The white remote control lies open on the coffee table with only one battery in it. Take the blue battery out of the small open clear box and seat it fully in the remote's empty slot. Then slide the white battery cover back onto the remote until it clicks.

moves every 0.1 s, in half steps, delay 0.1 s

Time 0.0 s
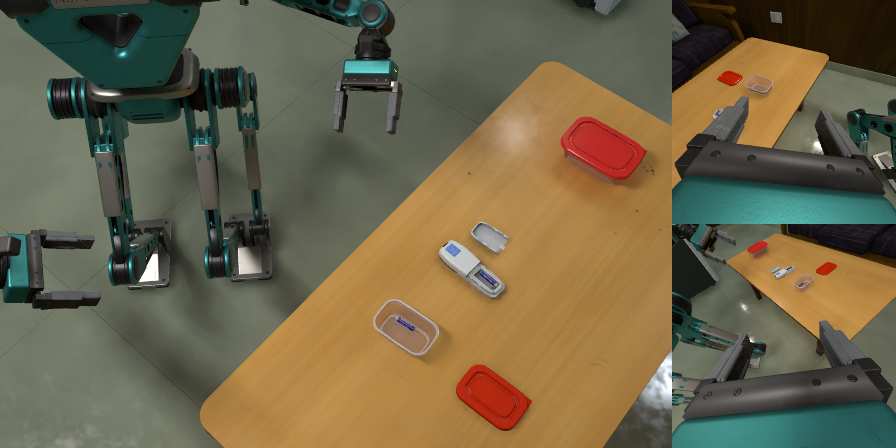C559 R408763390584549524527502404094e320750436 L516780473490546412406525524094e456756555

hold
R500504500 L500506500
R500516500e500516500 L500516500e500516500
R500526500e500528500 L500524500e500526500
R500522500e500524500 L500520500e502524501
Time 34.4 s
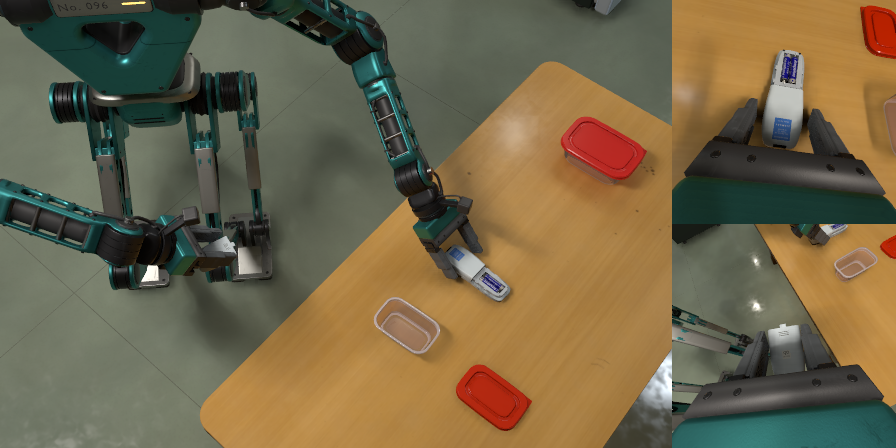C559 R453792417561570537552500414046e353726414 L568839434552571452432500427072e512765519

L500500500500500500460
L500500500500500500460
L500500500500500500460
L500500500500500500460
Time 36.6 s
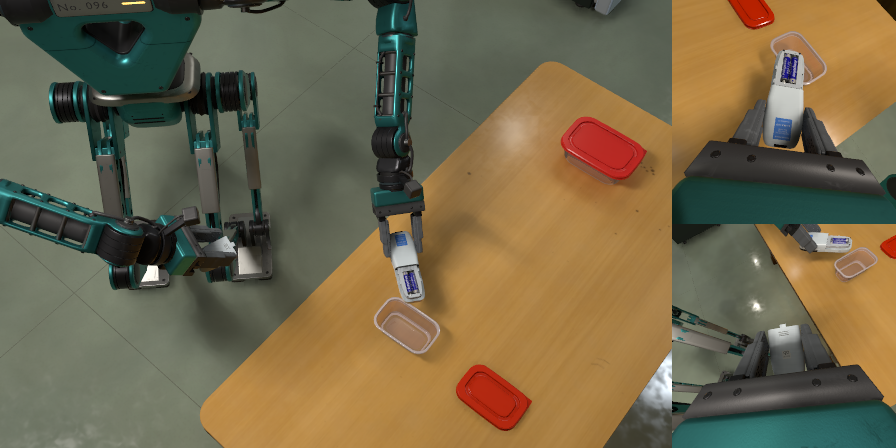C559 R453792417561570537552500414046e353726415 L532821431508571430401500489051e529737528

L389478496500564500500
L408482498499554502500
L429484499499542502500
L437486498500536500500
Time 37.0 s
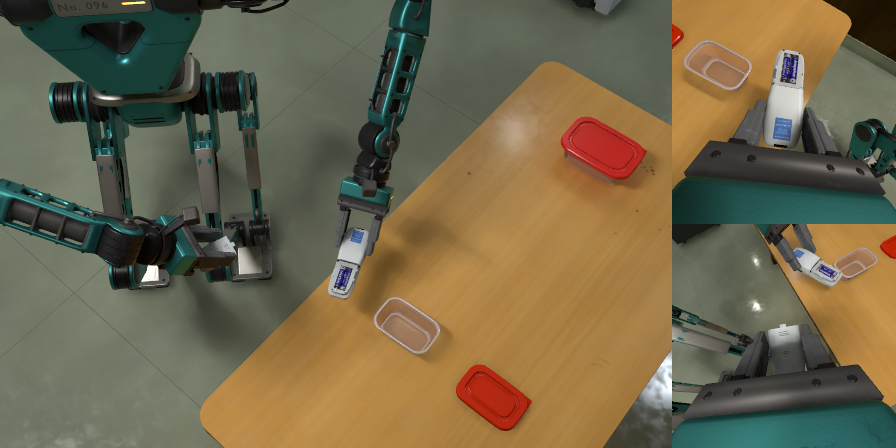C559 R453792417561570537552500414046e353726414 L509816430476571434406500534051e537725516

L446488498500532500500
L462490500500522500500
L475494500500516500500
L477496500499514502500
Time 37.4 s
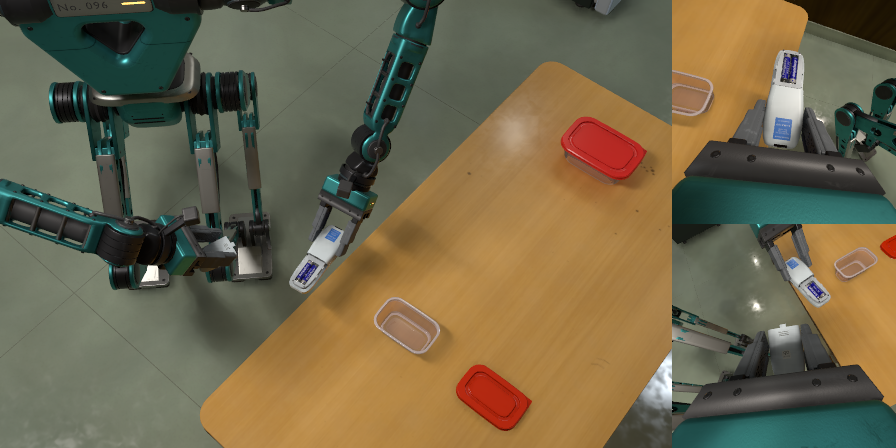C559 R453792417561570537552500414046e353726414 L497814430462571441416500555051e539719506

L477494499499514502500
L477494500500514500500
L477494500500512500500
L477494500500514500500
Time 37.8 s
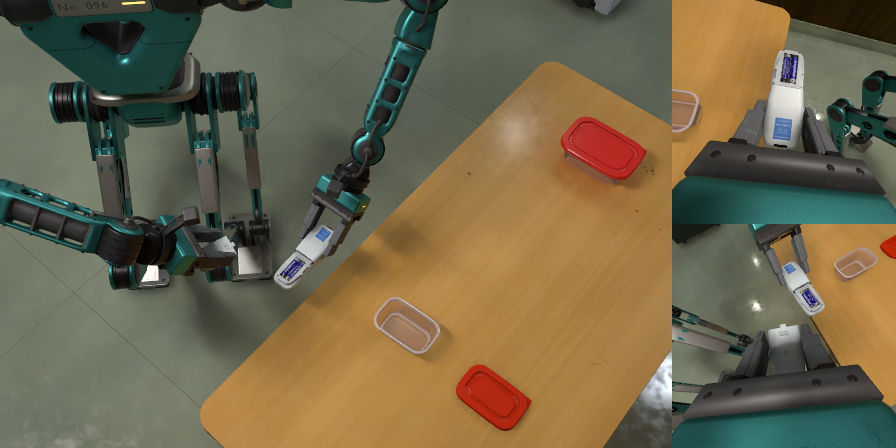C559 R453792417561570537552500414046e353726415 L492813430455571445423500563051e540719503

L475494500500514500500
R506504502 L468494500500518500500
R521516512 L449490500500528500500
R535530520 L439486500500536500500
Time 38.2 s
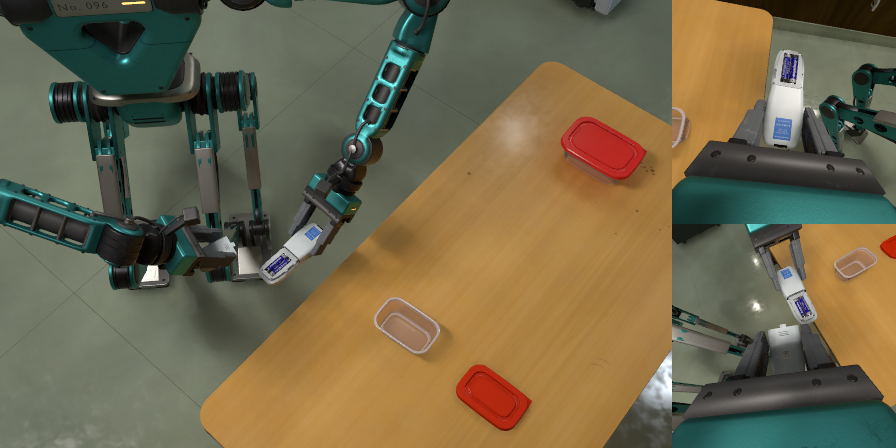C559 R453792417561570537552500414046e354726415 L486812430449571451431500572051e540719501

R538538524 L451488502500530500500
R535538520 L470492502500518500500
R528532512 L485496501
R517524506
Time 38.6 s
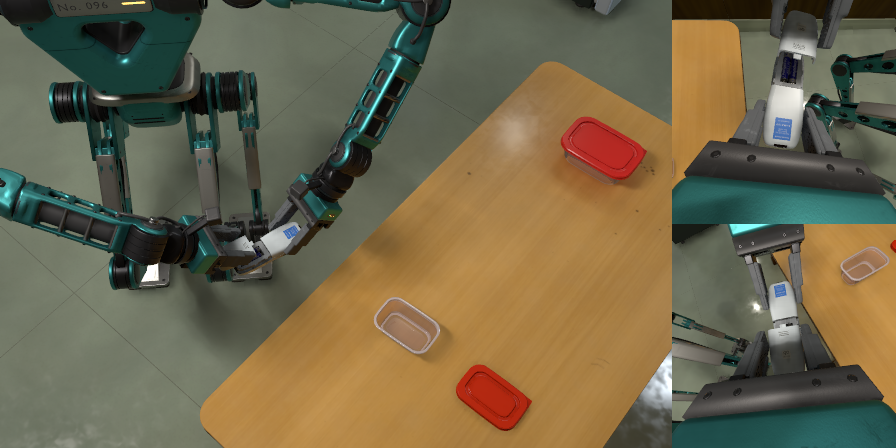C559 R461800421561570537552501414046e362732417 L476809430440571463447500585051e539722498

R508512503
hold
hold
hold
hold
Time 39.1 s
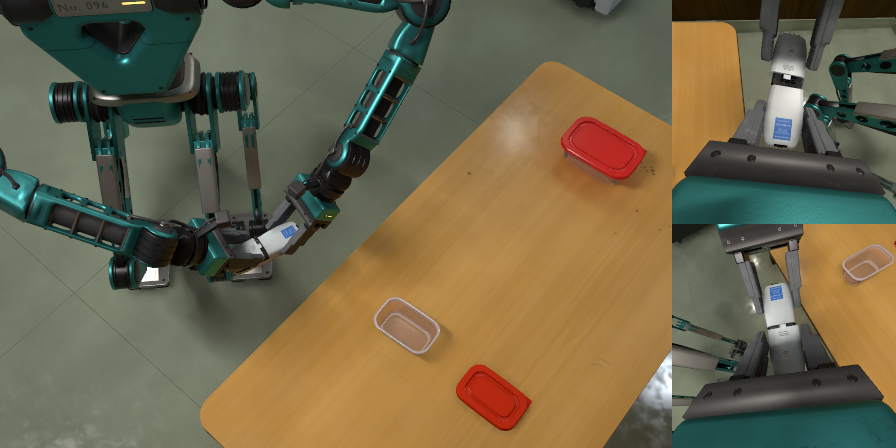C559 R463803422561570537552500414046e365734418 L475809431440571463448500585051e539722498

R499502497510500508500
R497504495521498513500
R499506497516498510500
R500508500
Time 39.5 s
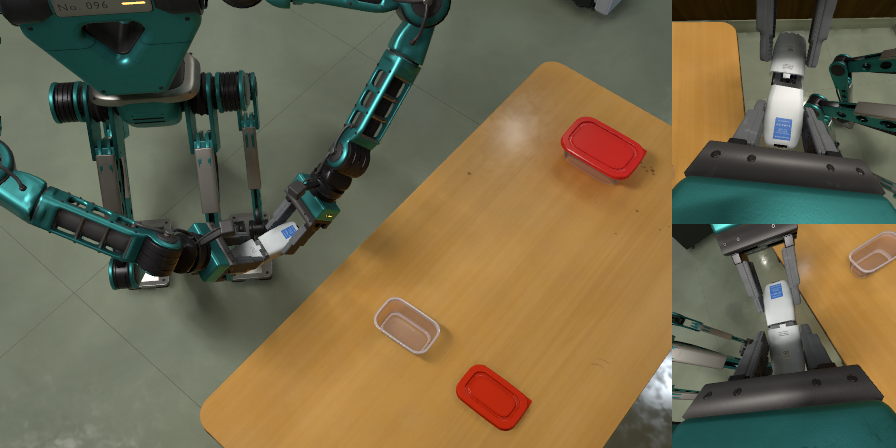C559 R463803422557570543552510415046e368735419 L475809431440571463448500585051e539722498

R500508500
R500508500
R499504504
R496502505
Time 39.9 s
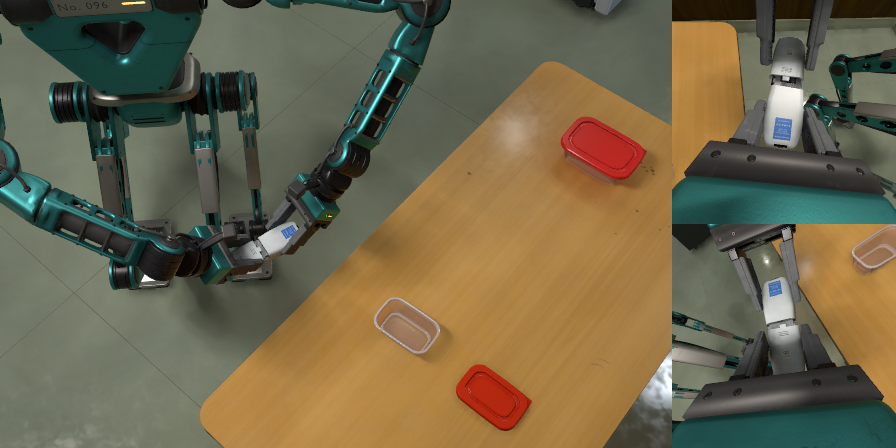C559 R463805422556570544552512415046e369737420 L475809431440571463448500585051e539722498

R496500505
R497500503
R499502504497500497500
R499504504493500496500e491494495 L501500498500500500500
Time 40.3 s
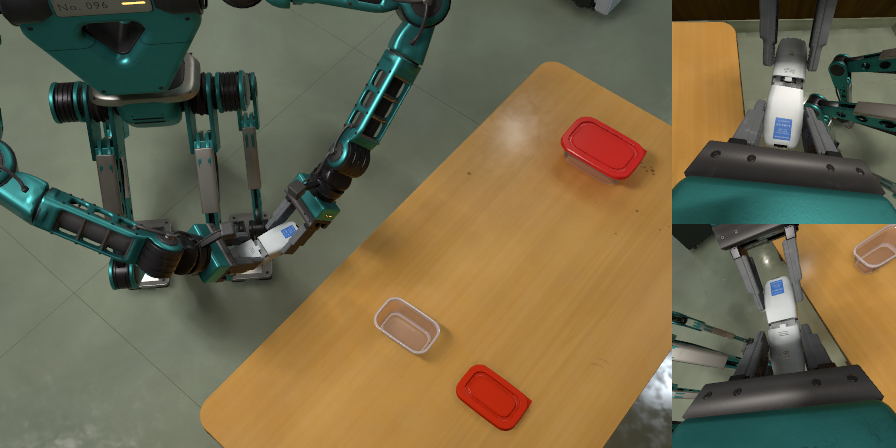C559 R462805422556570544552512415046e368736419 L475809431440571463448500585051e539722498

R499504504491500495500e491494495
R499502502491500495500
R497502501491500495500
R499504502493498496500
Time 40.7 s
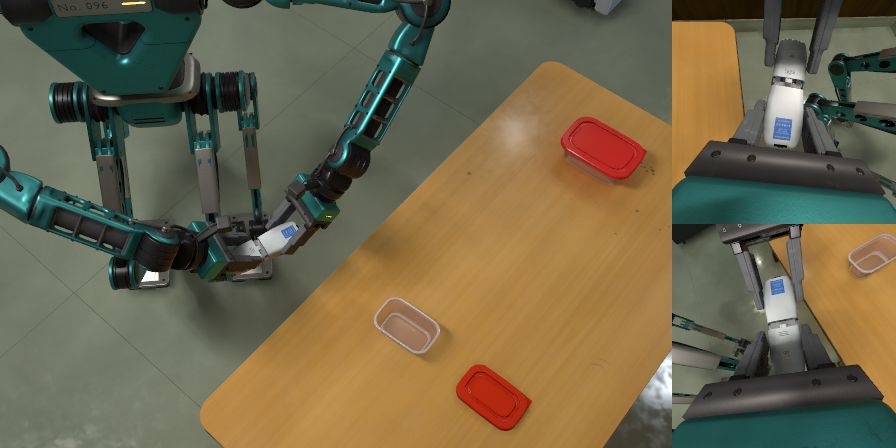C559 R462806423560571538552503414046e366736419 L475809431439571464449500586051e539722497

R500504500
hold
R501502498500500500500
R500502500
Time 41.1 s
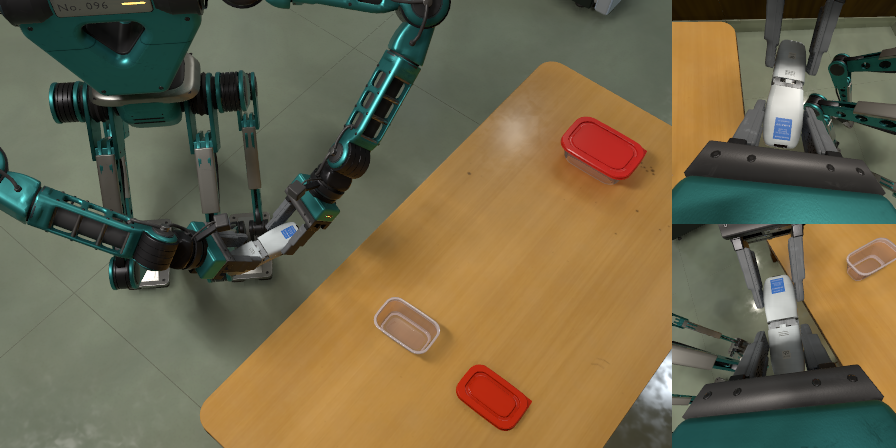C559 R462807423560570537552500415046e365736419 L475809431440571464448500586051e539723497

hold
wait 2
R500500500500500500511
hold
hold
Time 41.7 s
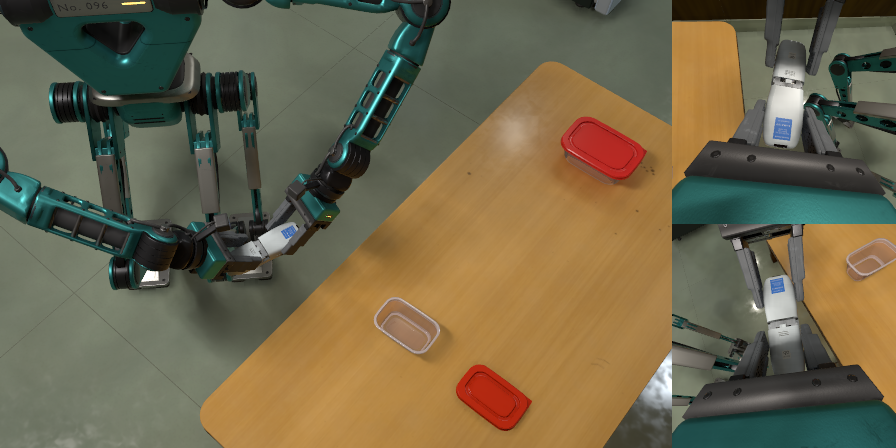C559 R462807423561570537552500415047e365736419 L475809431440571464448500586051e539723497

hold
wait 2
R500500500499500502500
R502502501496500505500
R504502501495500509500
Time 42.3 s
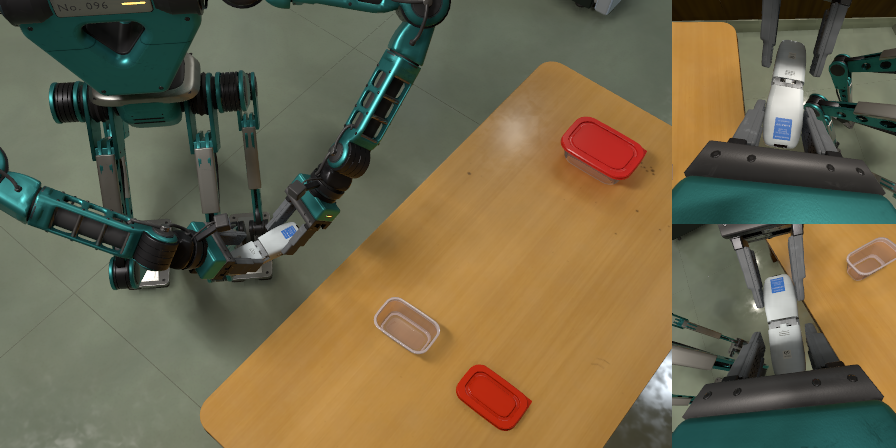C559 R462807423560571537552500415057e365736419 L475809430440571463448500585051e539722497

R504502501494502511500
R501502503494502511500
R503500503496500507500
R502502501
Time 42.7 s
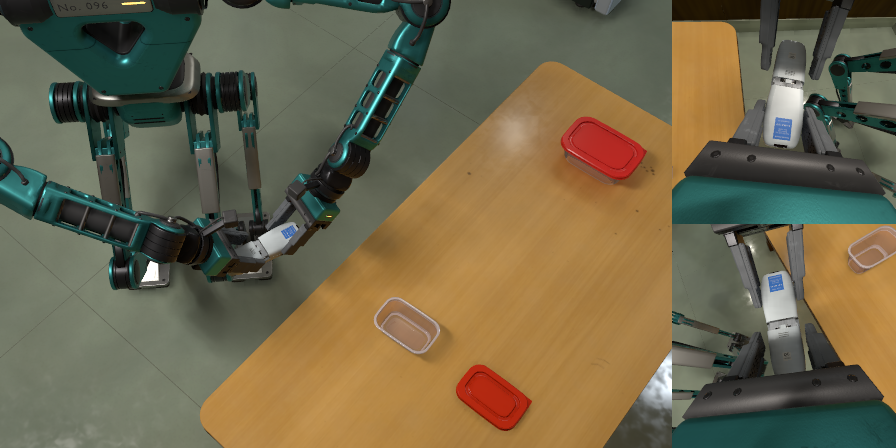C559 R463807423555576533552500414057e369731418 L475809430440571463448500585051e539722497

hold
hold
R500500500500500500460
R500500500500500500460
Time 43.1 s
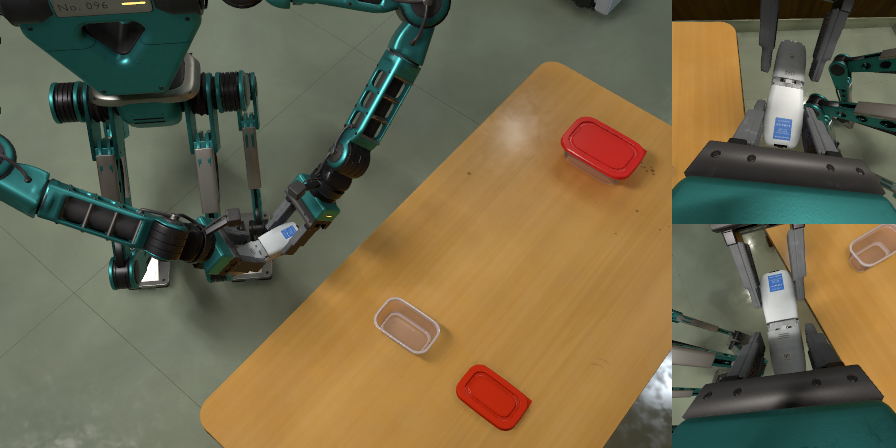C559 R463808423554577533552500414057e369731418 L475809430440571463448500585051e539722497

R500500500500500500460
R500498500500500500460
R500500500500500500490
R500500500500500500490
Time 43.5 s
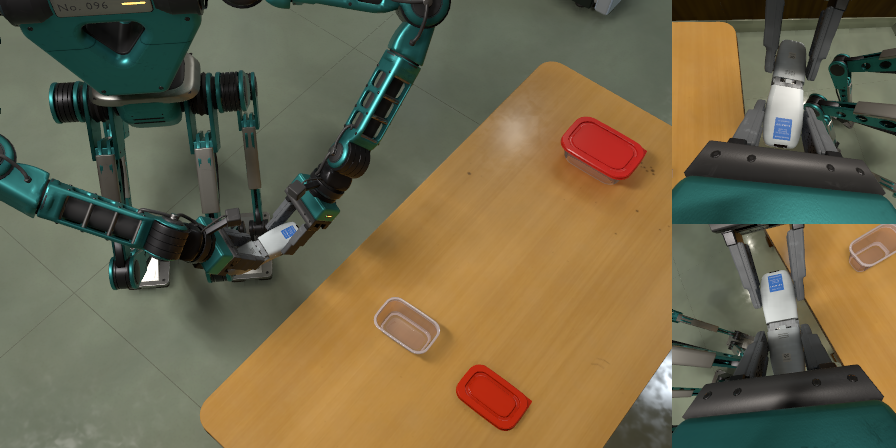C559 R463808423554577533552500414046e369731418 L475809430440571463448500585051e539722497

R499500502500500500490
hold
R500500500
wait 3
R500502500500500500508
R502504501
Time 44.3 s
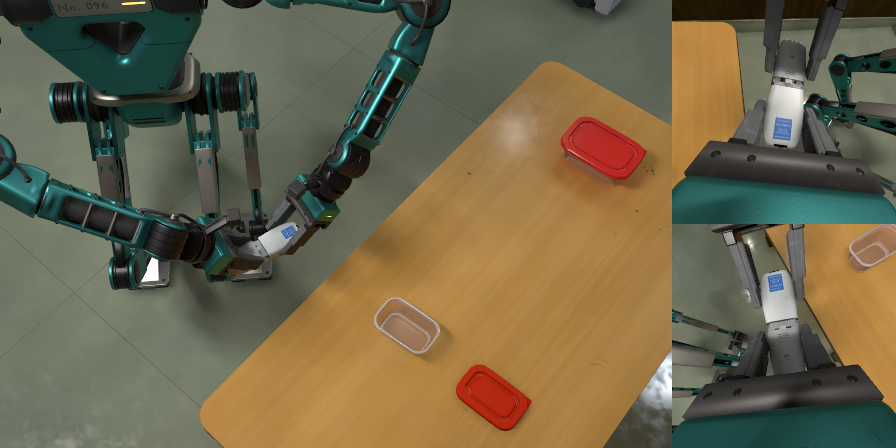C559 R463808423554577533552500414046e369731418 L475809431440571463448500585051e539722497

R504502501
R505502504
R507502504500500500508
R509500505
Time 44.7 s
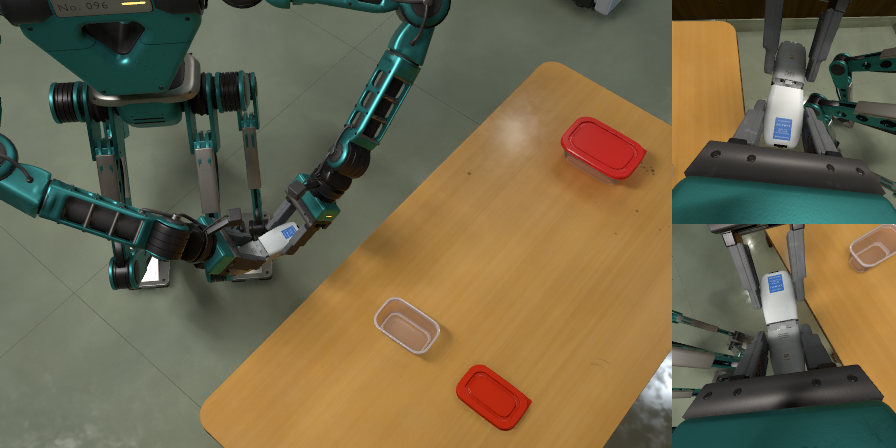C559 R464808424554577533552500414047e370731418 L475809431440571464448500586051e539722497

R509500505
R505500504
hold
hold
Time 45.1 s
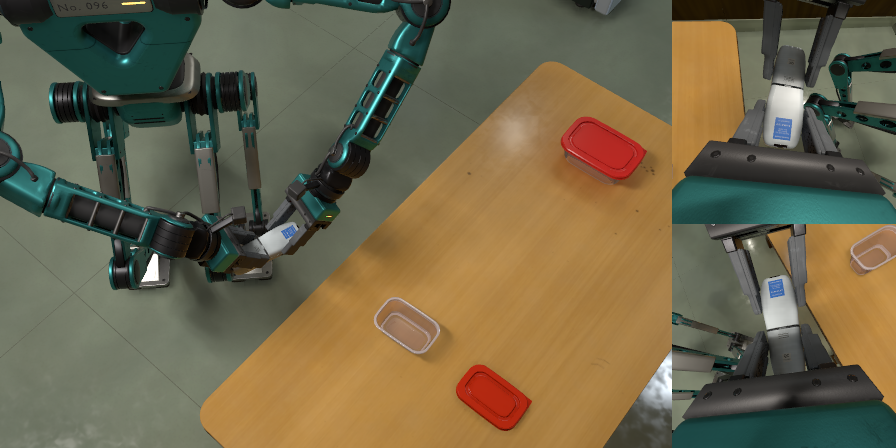C559 R465808424554577533552500414047e371731419 L475809431440571464448500585051e539722497

R502500501
hold
R500500500500500500490
R500498500
hold
R502498501
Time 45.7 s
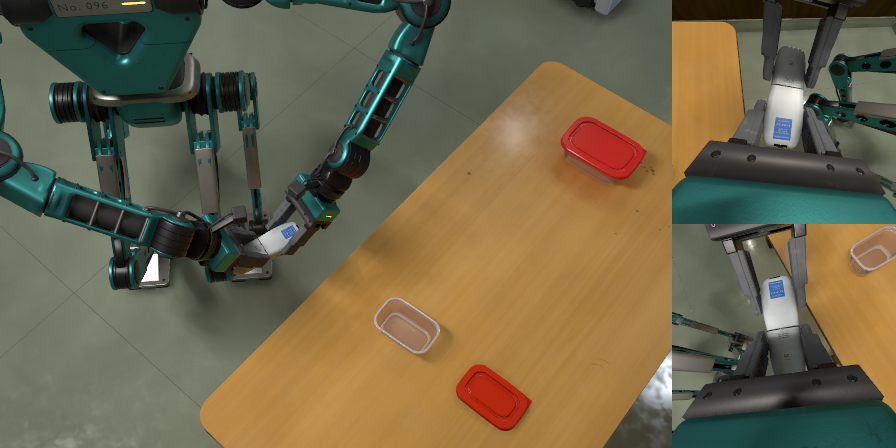C559 R465808425554577533552500414047e372731419 L475809430440571463448500585051e539722497

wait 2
R501500503 L498500499
R505500504 L494500498
R509500505 L491500495
R512498508 L489498494
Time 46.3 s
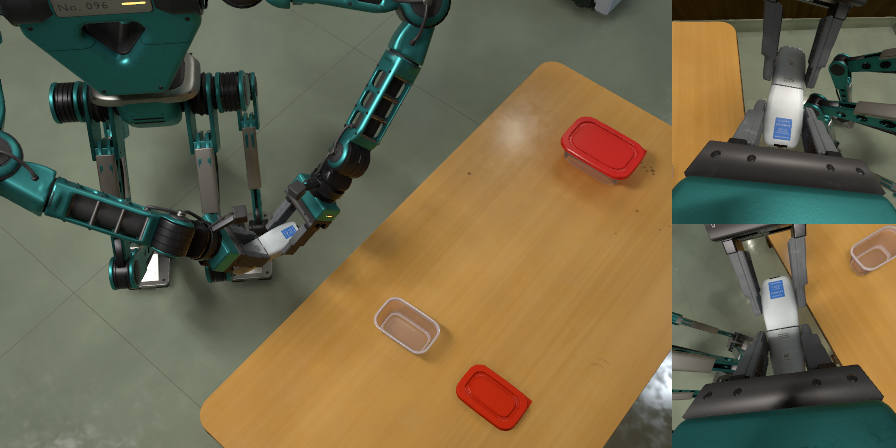C559 R466808425554578533552500414046e372731419 L475809431440571463448500585051e539722497

R515496511 L485498493
R516496514 L482498490
R520496515 L479498488
R523498518 L477498488
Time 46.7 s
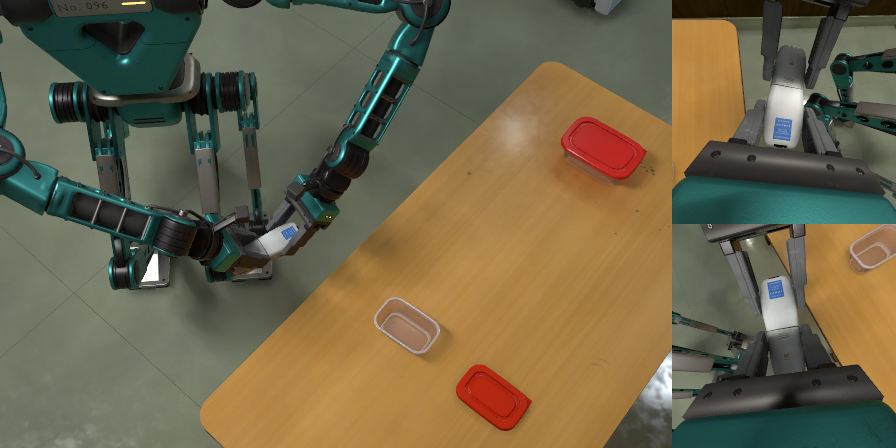C559 R466808424553579532551500414046e373730419 L475809430441572464448500585052e539723497

R525496521 L472496488
hold
hold
R525496521 L472494488
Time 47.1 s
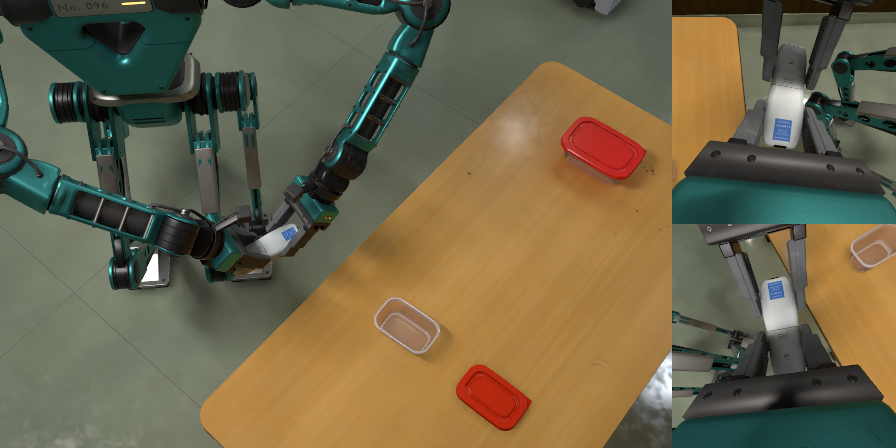C559 R466808424552580531552500414047e374730419 L475810430442573464447500585052e539723497

hold
L474494489
R517496518 L481494494
R510496514 L488492498
R506498508 L492494499
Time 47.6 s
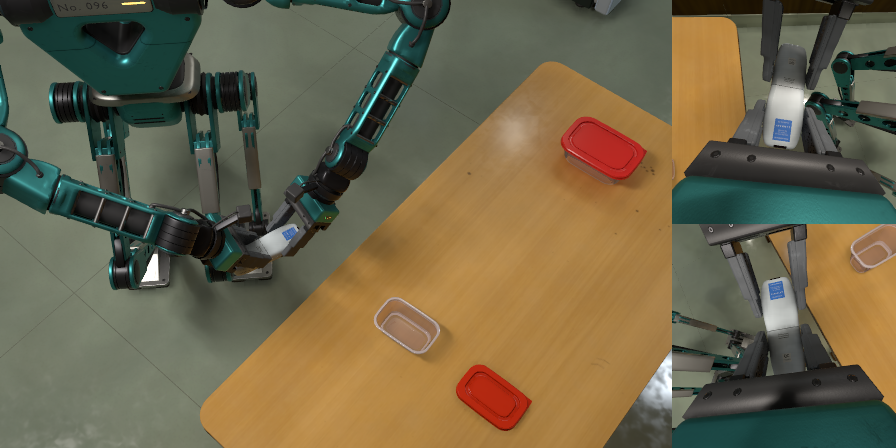C559 R466808424552579531552500414047e374730419 L475810430442573464448500585051e539723497

R501500504504500495524 L496496501
L498498499
hold
hold
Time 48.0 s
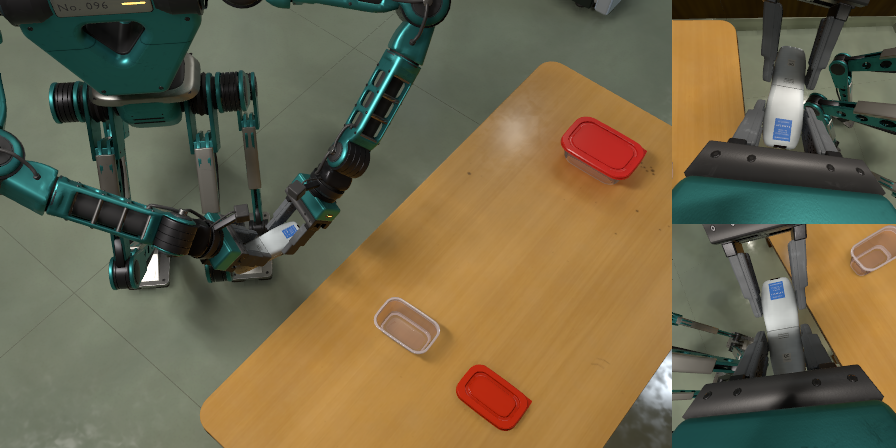C559 R466808425554578532552500414047e372731419 L475809431440571464448500585052e539722497

hold
hold
hold
hold
R493482496
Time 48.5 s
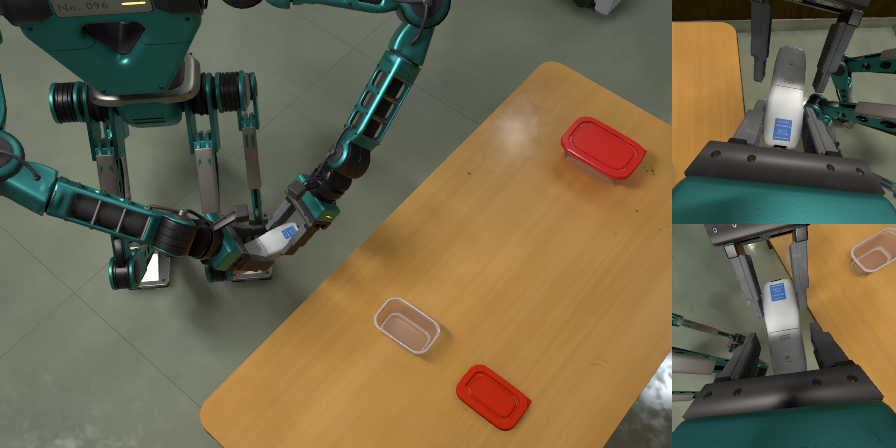C559 R466808425554577533552500414071e372731419 L475809430440571463448500585052e539723497

R484460490
R472438482
R463426477e458440480 L504500501500498500500
R455422472 L519504500500488500500
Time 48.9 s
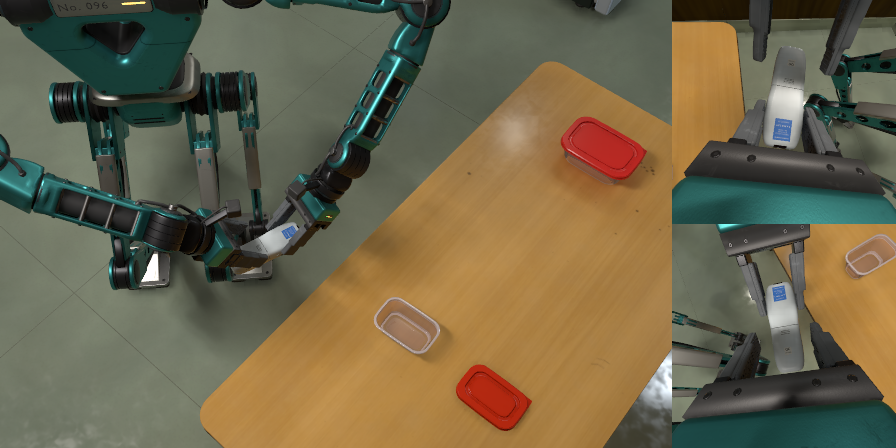C559 R463799423554577533551500414071e368725416 L475809430440571463448500585052e539723497

R452428473 L536508500499478502500
R465450480 L540508499499476502500
R481472487 L539508498500478500500
R488482492 L536508500500478500500
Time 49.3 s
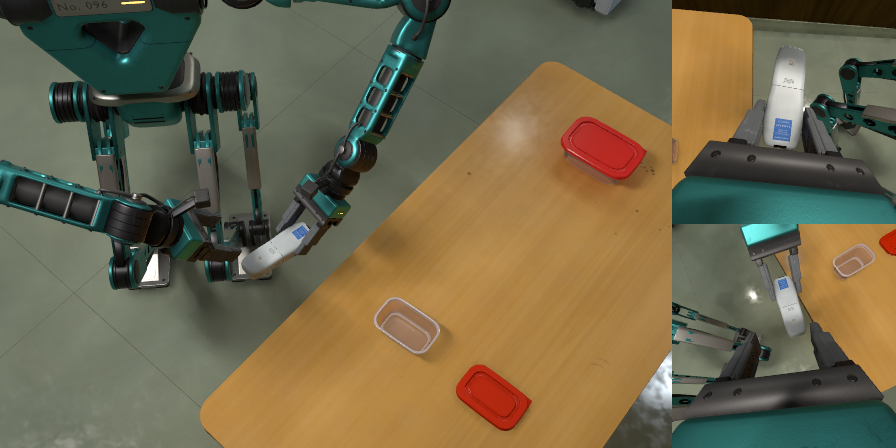C559 R454784417554577533551500414071e357714413 L482811430445570456437499578052e539720500

R487482494 L536506500500478500500
R487482494 L536506500498480499500
R490486492 L532506500498480499500
R493490496 L527506501500482500500
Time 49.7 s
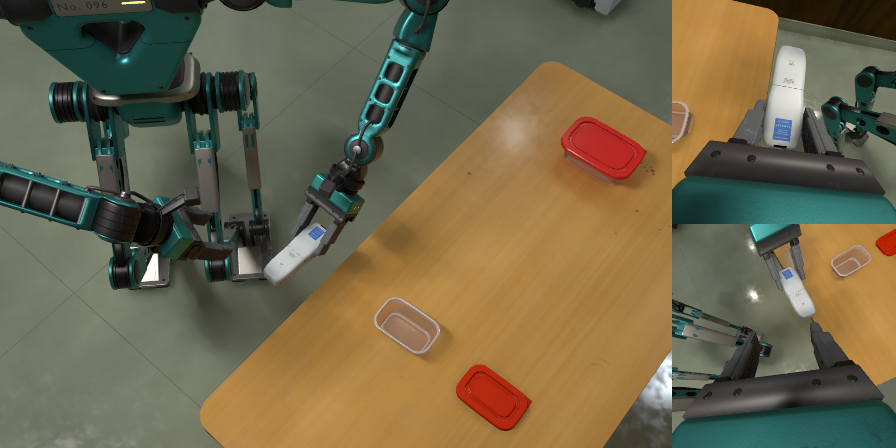C559 R451780416554577533551500414071e354712413 L490812430453571447425500566052e540719502

R496494499 L523506500500486500500
R497496497 L522506499500486500500
R497498497 L523506500500486500500
R496496499 L523504500498486499500
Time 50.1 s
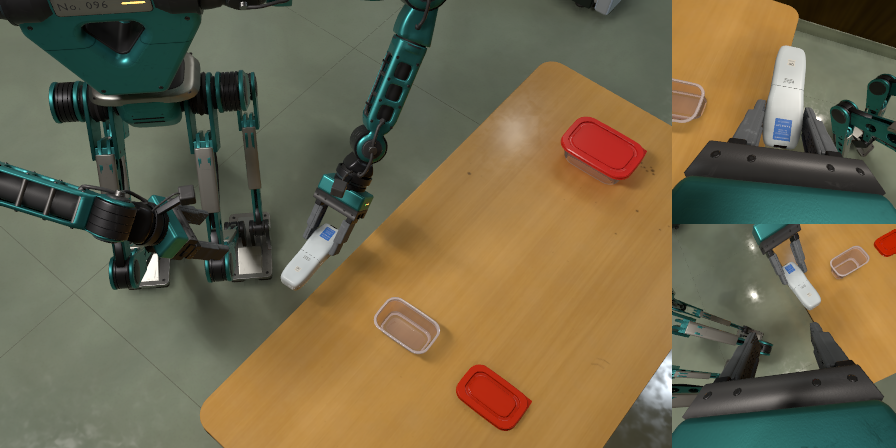C559 R450779415554577533552500414071e353711413 L495814430460571442418500557052e539719506

R498496499 L523504500498486499500
R498496499 L525504500500486500500
R497496497 L525504500499486502500
L546510501500474500500
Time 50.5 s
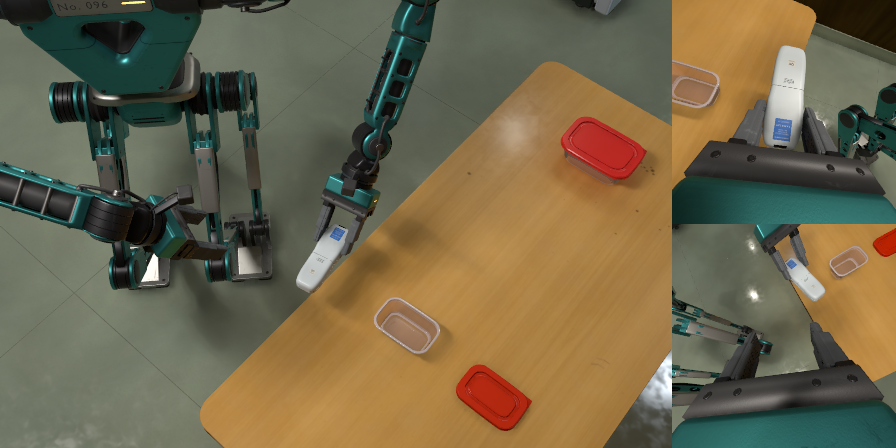C559 R449778415554577533552500414071e352711413 L501815431467571438412500548052e538721510

L580518502500454500500e476546566
L600520504500442500500e464560581
L613524509500436500500e455568578
L611524510498436499500e450572561
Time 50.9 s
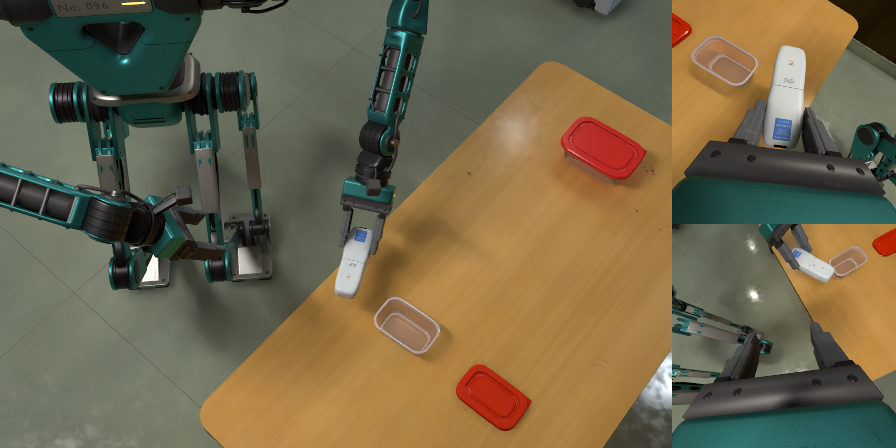C559 R449778414554577533552500414071e352711413 L516818431487571431402500519052e534729522

L606522506498438499500e445578545
L605520508498438499500
L604520510500438500500
L604522510500438500500
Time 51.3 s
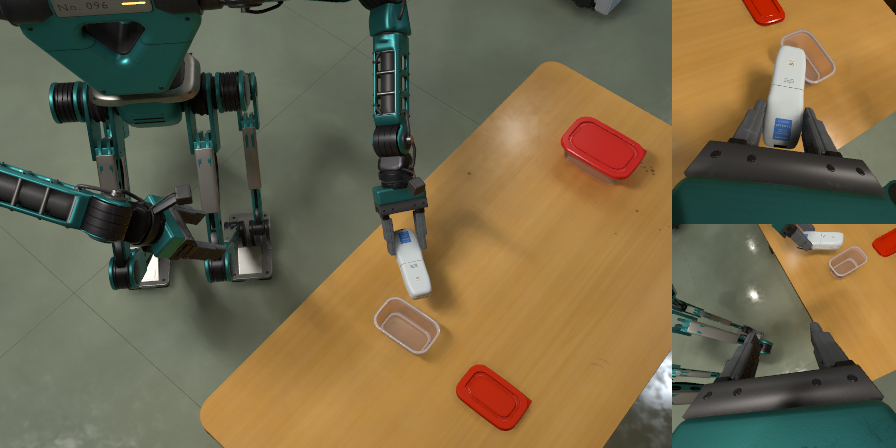C559 R449777414554577533552500414071e352710413 L538823433516571431403500477052e522745533

L602520509499440497500
L583526509499450497500e454570467
L559536505498464499500e462558462
L534538501498478499500
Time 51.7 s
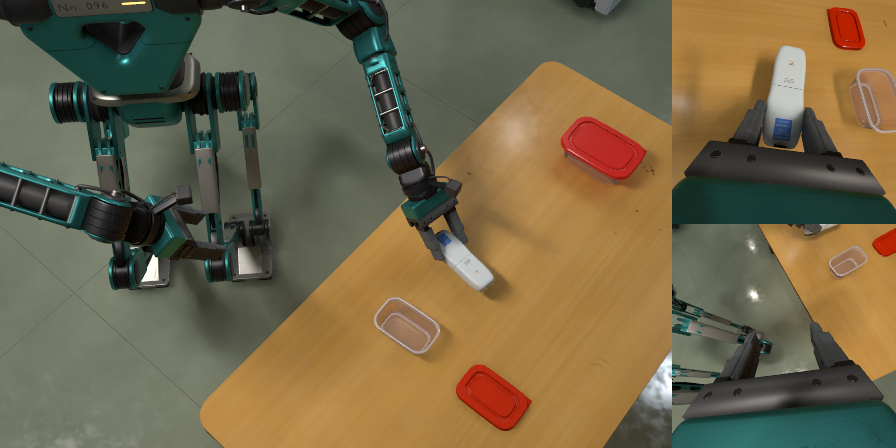C559 R449777414554577533552500414071e352711413 L562829437547571447425500433052e512761529

L511534498
L501528496
L501522496
L499514497
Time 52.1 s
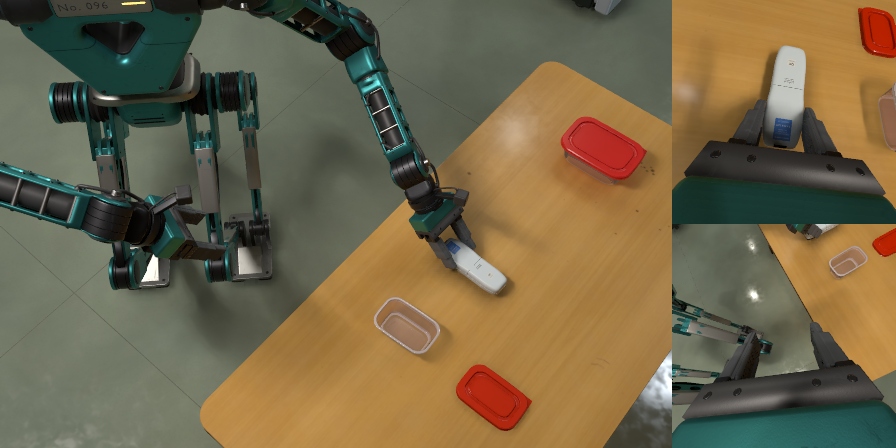C559 R449777414554577533552500414071e352710413 L566837437552571452432500426052e508767523

L498504499500500500500
hold
L500502500
L500502500500500500521
hold
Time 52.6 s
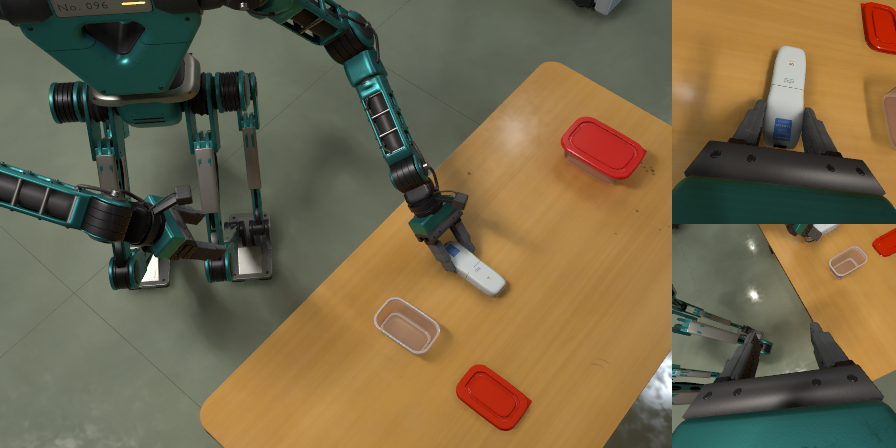C559 R449777414554577533552500414071e352711413 L566839437552571452432500427052e508768522

hold
hold
hold
hold
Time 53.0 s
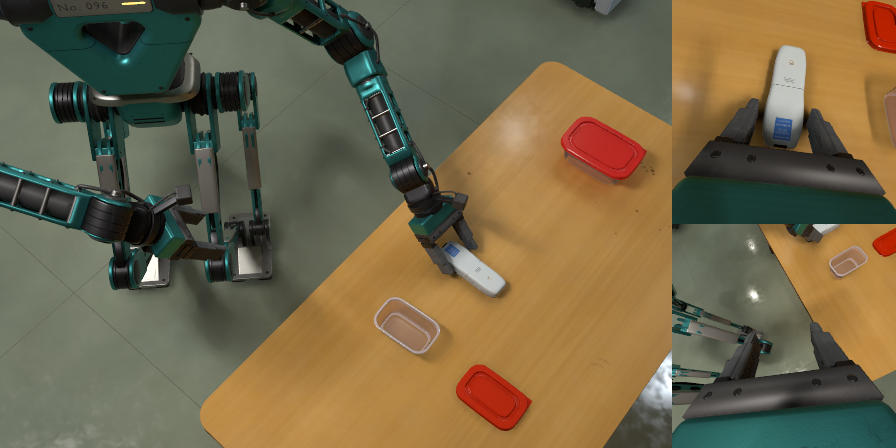C559 R449778414554577533552500414071e352711413 L566839437552571452432500427073e508768522

hold
L499486502
L497464503
L490440509e507478534
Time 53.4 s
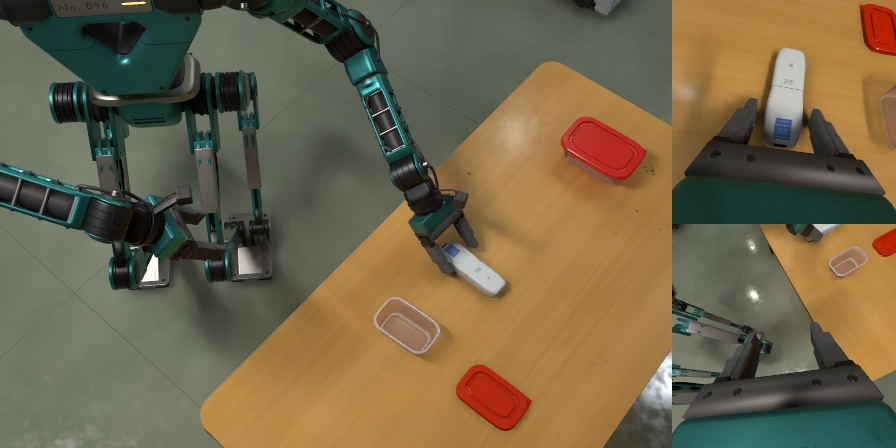C559 R449778414554577533552500414071e352711413 L566837437552571452432500426073e508767523

L482418517e507470549
L476416521
L473428525
L478448522
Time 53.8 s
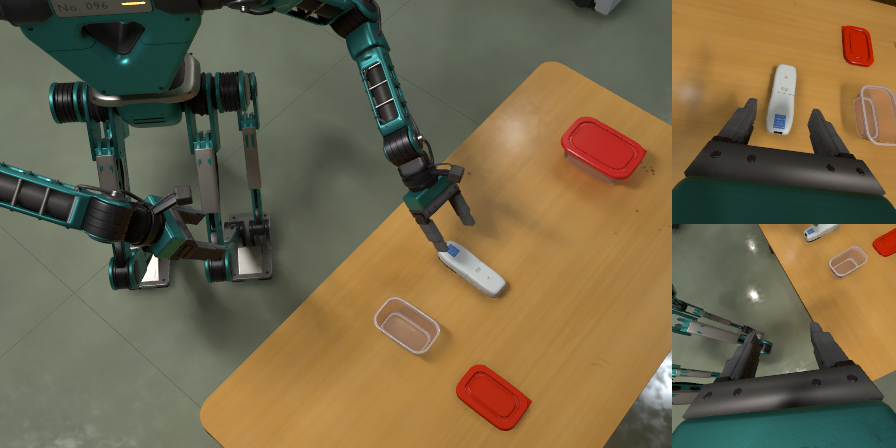C559 R449778414554577533552500414071e352711413 L562820441552571452432500427073e510761533

L485466514
L493482508
hold
hold
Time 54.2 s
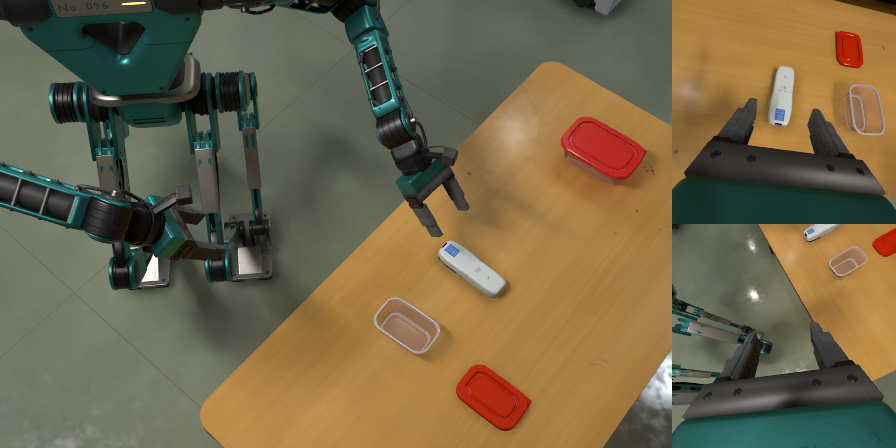C559 R449777414554577533552500414071e352711413 L559813444552571452432500427073e510756539

hold
hold
hold
hold
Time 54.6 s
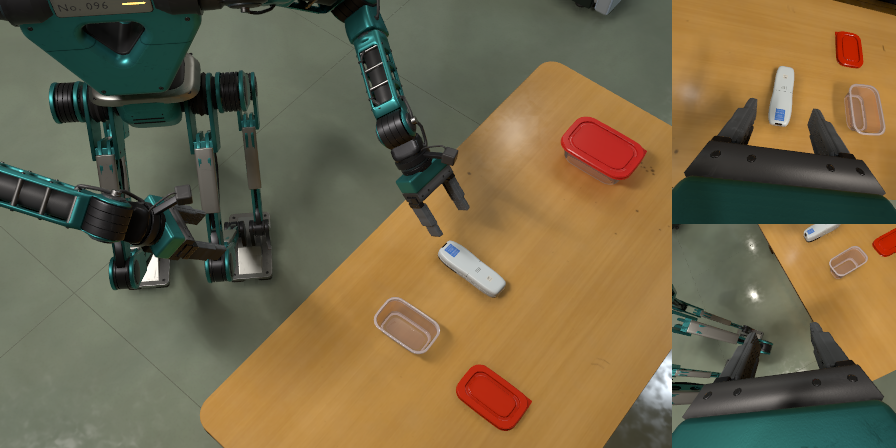C559 R449777414554577533552500414071e352711413 L559813444552571452432500427073e510756539

hold
hold
hold
hold
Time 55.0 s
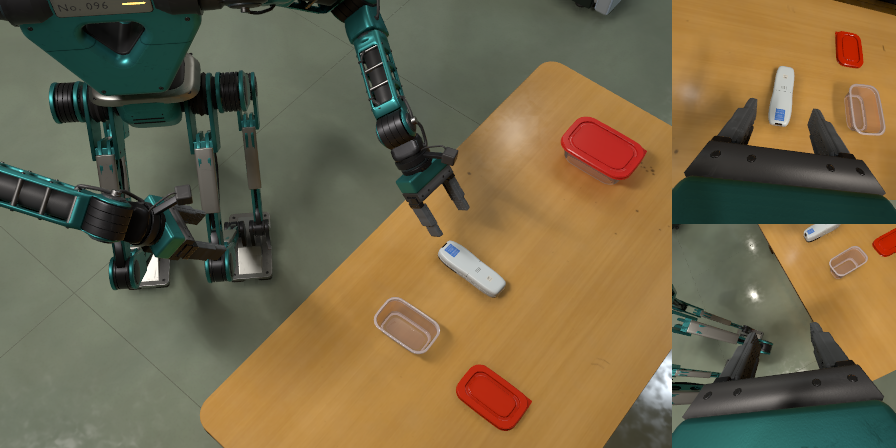C559 R449777414554577533552500414071e352711413 L559813444552571452432500427073e510756539

done
